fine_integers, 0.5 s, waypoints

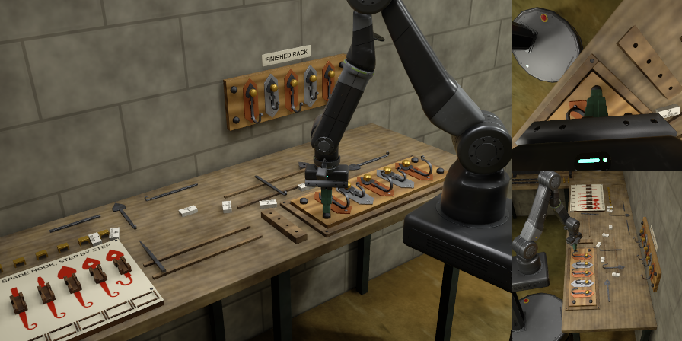R 381 165 851, 0 0 -100, 78 62 0, 0. Base. Camera -457 1108 1572, 69 -58 -43, -66 -75 -5
38145,16498,85099,13608,28300,-7,0,0,0,0

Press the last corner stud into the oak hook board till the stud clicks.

38102,16432,83984,13618,28246,49,43,-15,-34,0
